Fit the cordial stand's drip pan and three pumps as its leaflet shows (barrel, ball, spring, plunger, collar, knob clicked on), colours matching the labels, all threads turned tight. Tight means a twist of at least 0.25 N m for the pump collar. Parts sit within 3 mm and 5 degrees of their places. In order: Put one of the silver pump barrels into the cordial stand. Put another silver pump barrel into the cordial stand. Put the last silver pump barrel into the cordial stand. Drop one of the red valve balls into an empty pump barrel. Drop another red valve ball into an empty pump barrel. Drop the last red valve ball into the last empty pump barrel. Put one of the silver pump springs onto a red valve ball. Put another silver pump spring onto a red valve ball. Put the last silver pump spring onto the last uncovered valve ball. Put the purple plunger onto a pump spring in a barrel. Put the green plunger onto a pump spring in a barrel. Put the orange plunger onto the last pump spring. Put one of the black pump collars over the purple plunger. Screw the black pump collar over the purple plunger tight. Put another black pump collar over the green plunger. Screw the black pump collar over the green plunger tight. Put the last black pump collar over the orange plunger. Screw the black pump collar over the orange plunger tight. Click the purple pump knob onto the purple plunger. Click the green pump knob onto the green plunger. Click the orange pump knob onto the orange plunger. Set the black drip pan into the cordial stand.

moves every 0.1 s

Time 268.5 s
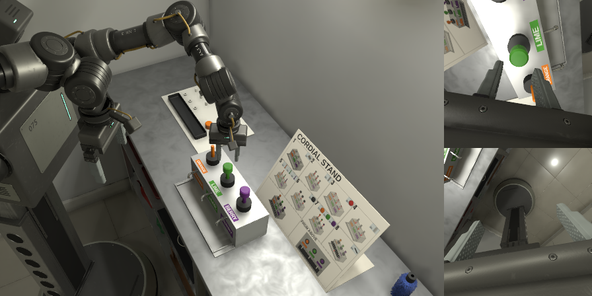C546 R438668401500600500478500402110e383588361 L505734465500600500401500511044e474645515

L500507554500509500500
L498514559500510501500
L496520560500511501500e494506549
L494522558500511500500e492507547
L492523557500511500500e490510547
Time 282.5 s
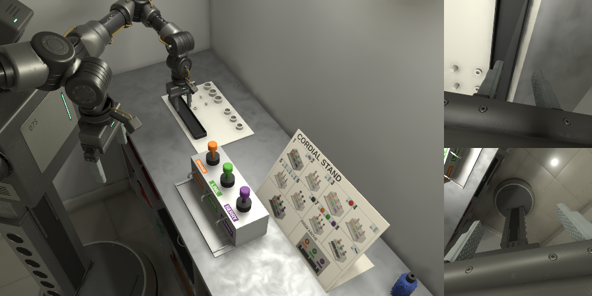C546 R438668402500600500478500402110e383588361 L461768565500600500411500455044e421674603

L500510500500500500482
L500521500
Re499500500 L499535501e509511496
L499540501e510515494
L499538501e509515495
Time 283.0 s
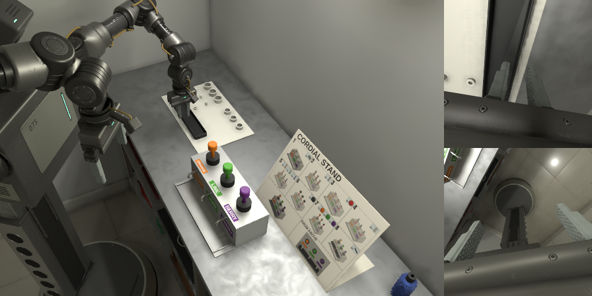C546 R438668401500600500478500402110e383588361 L460781565499600500411500455026e425677602

L500529500
L500518500
L500509499
L500503499
hold
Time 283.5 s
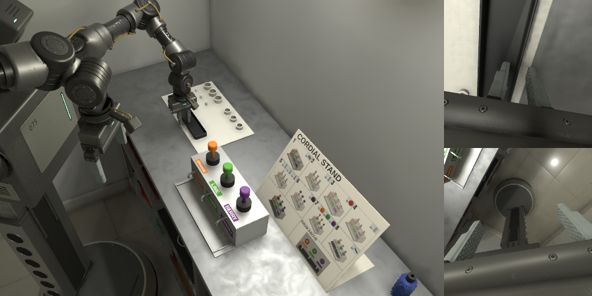C546 R438668401500600500479500402110e383588361 L461788565500600500411500455026e427680600

hold
L500500501500500500474
hold
hold
hold
hold
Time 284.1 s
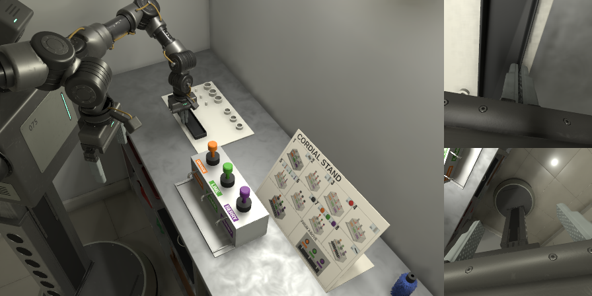C546 R438668402500600500479500402110e383588361 L461788565500600500411500455002e427681600

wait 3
L499488499
L499476498
L500463494
L499457488
L499455476
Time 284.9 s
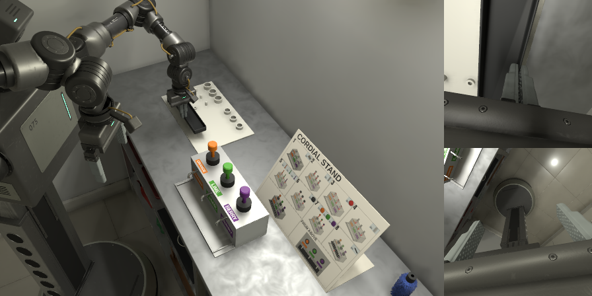C546 R438668402500600500479500402110e383588361 L460776563500600500411500454002e424678602

L498458464
L498465452
L498471445e541486477
L498477440e551480467
L498481438e555476460
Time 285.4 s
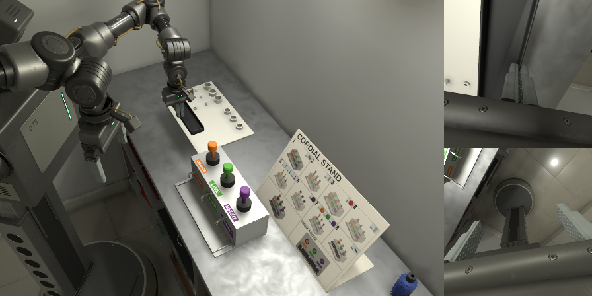C546 R438668402500600500479500402110e383588361 L459760542500600500411501454002e438672594

L497485437e556477452
L497489436e556474442
L497492436e552477437
L498493436e547481433
L498496436e541489431
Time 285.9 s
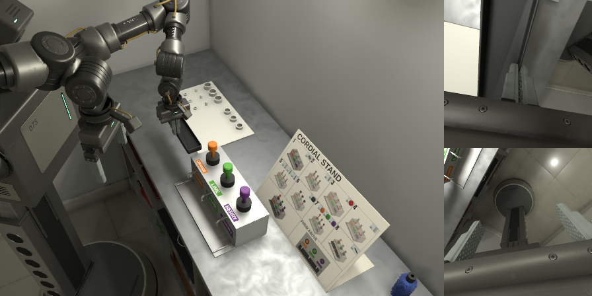C546 R438668402500600500479500402110e383588361 L458755512500600501411500454002e463661566

L499498436e535493430
L500501436e529497430
L500502436e522499429
L501503436e517501432
L501505436e512504433
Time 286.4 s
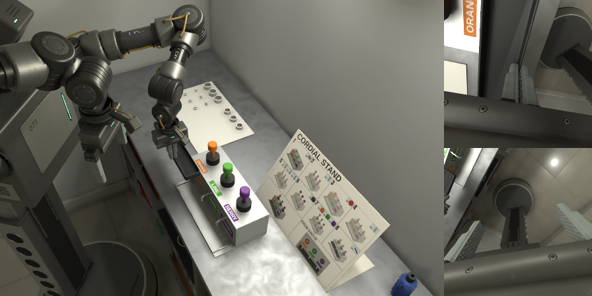C546 R438668402500600500479500402110e383588361 L458755482500600501411500455002e476659532

L503507437e508507438
L504510438e504510440
L506513439e500512441
L508516439e498515445
L511521442e495519448
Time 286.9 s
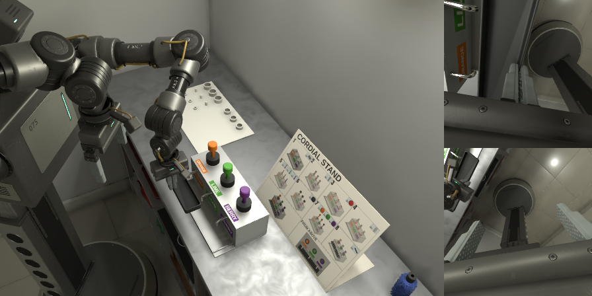C546 R438668402500600500479500402110e383588361 L460761452499600501411500455002e477664503

L515526447e493522453
L519534457e493527461
L523538469e493533472
L522536485
L518528497
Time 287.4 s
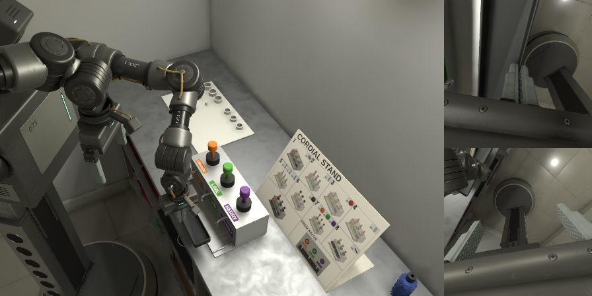C546 R438668401500600500479500402110e383589361 L468776433499600501411500455002e474678486

L511515503
L505507503
L501501501
hold
hold
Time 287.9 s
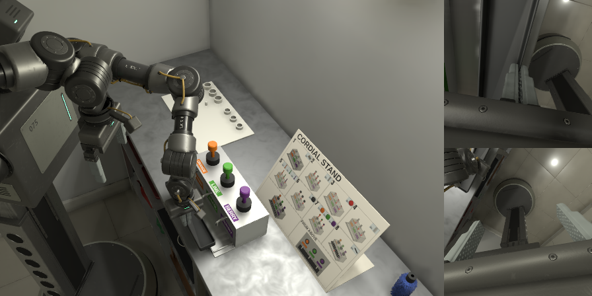C546 R438668402500600500479500402110e383589361 L471780434500600500411500455002e474681486

L508501504501500500500
L516502509502500501500
L523503512503500502500
L524505512
L518509509502500501500
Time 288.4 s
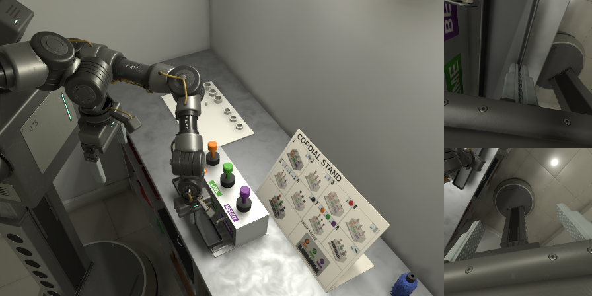C546 R438668402500600500479500402110e383589361 L477781437498600503411500455002e474681487

L511512506
L505510501
L503507497
L502504496500500499500
L501503497
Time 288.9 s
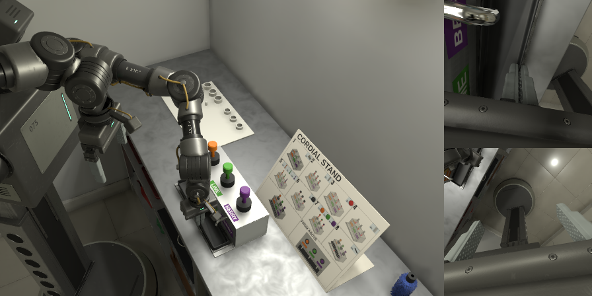C546 R438668402500600500479500402110e383589361 L481786438498600504411500454002e474684486

L501502497498500499500
L501503497497500499500
L501504498497500498500
L501504498
L501503497499500499500
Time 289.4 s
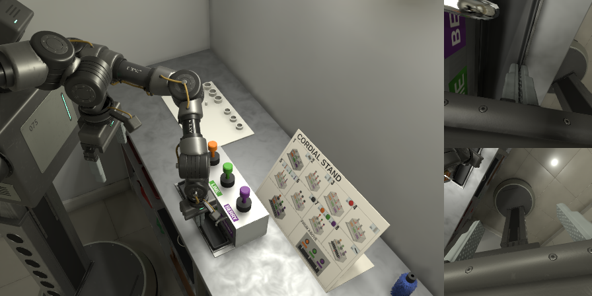C546 R438668402500600500479500402110e383589361 L482787438500600501411500454002e474686488

L501501497
hold
hold
L500500498
L500501499499500500514
L500501500
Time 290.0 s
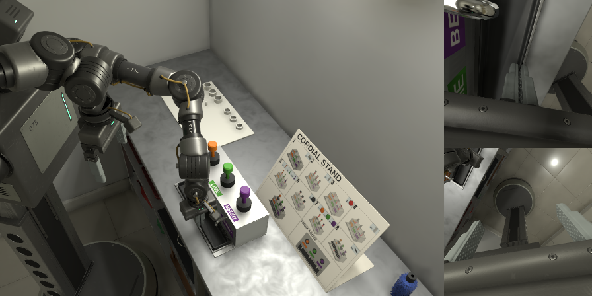C546 R438668402500600500478500402110e383589361 L482788438500600501411500454004e474686489

hold
hold
hold
hold
L499490500
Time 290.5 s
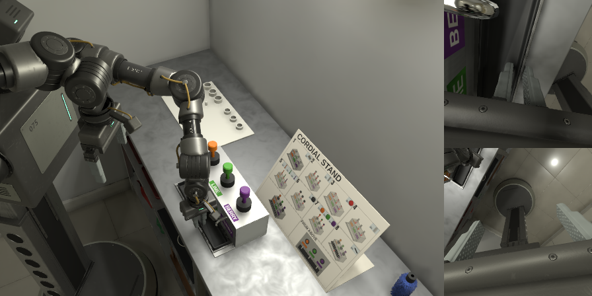C546 R438668402500600500478500402110e383589361 L481788438500600500411500454016e474686489

L498482498
L491480495e501484497
L481484491
L471486485
L464484481
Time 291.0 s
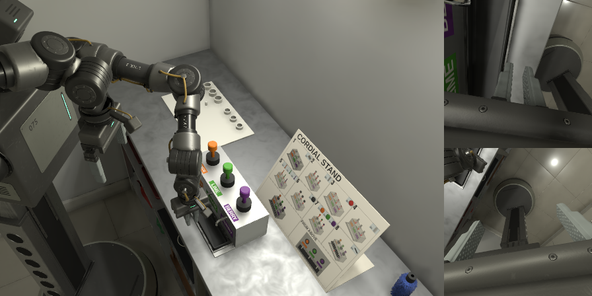C546 R438668402500600500478500402110e383588361 L474780434500600500411500454016e474680488

L466476482
L472466485500500500540
L481456490500500500540
L486452493500500501540e498464497
L491457496500500501534e496462496
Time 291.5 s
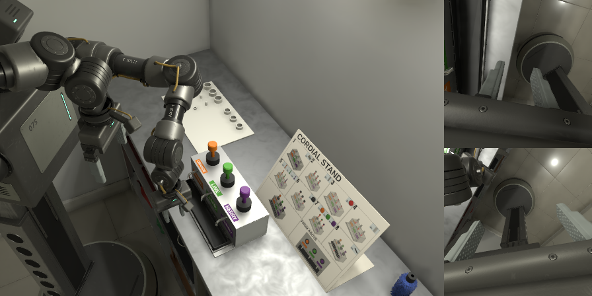C546 R438668402500600500478500402110e383588361 L463761428500600500411500454048e473670483

L493468497e495465496
L496483498e496478497
L499493499
hold
hold
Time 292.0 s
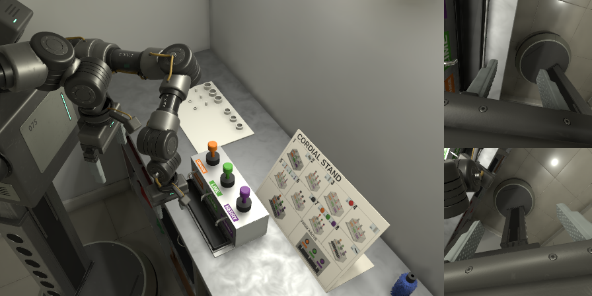C546 R438668401500600500479500402110e383588361 L461755428500600500411500454060e472661482

hold
hold
hold
hold
hold
hold
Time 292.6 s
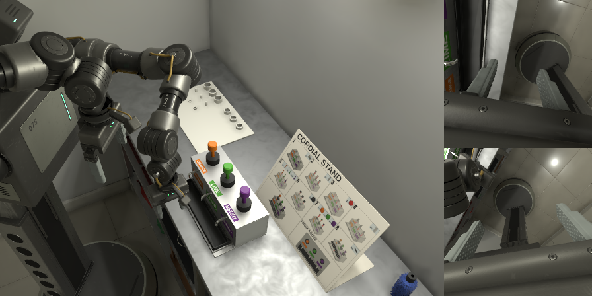C546 R438668401500600500479500402110e383588361 L461755428500600500411500454060e472661482

hold
hold
hold
hold
hold
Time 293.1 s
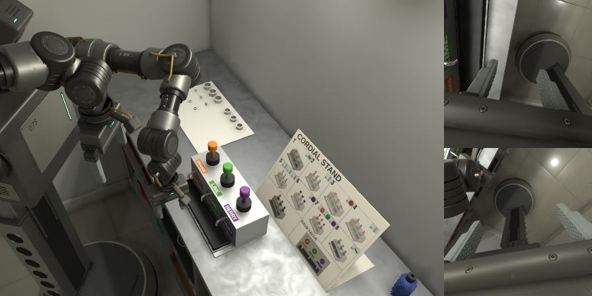C546 R438668401500600500479500402110e383588361 L462755428500600500411499454060e472661482

done
